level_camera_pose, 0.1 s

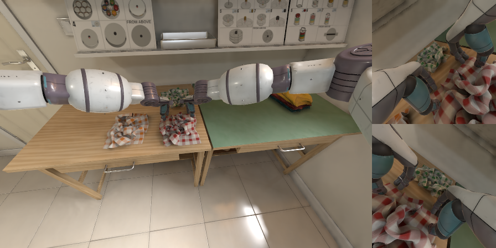R 30 520 599, 0 100 0, -22 0 98, 29, tips 21 33 153, 30 82 155, 6 83 154. L -130 518 579, 0 100 -1, -10 0 -99, 28, tips 21 -34 153, 29 -83 155, 6 -83 155. Base. Head -9 46. Camera 1322, 0 72 70, 100 0 0
R508630400500600500478500598029t500500500i500500500m500500500 L468630395500600499490500401028t500500500i500500500m500500500 B500500500 E500500

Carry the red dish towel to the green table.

R508631400500600500478500598029t500500499i500500499 L468630395500600499490499401029 E499500
